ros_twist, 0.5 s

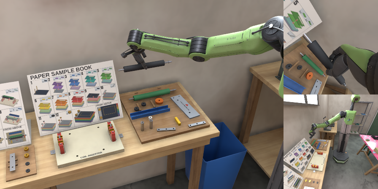R 395 -671 252, -42 10 -90, 0 -99 -11, 24, tips 15 28 124, 24 67 125, 6 67 125, -10 43 55. Base. Camera 850 617 1052, -26 -77 -58, -94 33 -1

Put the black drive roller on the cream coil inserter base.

twist: {linear: {x: 0.071, y: 0.225, z: -0.152}, angular: {x: 0.25, y: 0.02, z: -0.01}}
gripper: {position: 0.009}
thumb: {thumb_x: 0.000, thumb_y: 0.000, thumb_z: 0.000}
index: {index_x: 0.000, index_y: 0.000, index_z: 0.000}
middle: {middle_x: 0.000, middle_y: 0.000, middle_z: 0.000}
ring: {ring_x: 0.000, ring_y: 0.000, ring_z: 0.000}
cmd_vel: {linear: {x: 0.000, y: 0.000}, angular: {z: 0.000}}
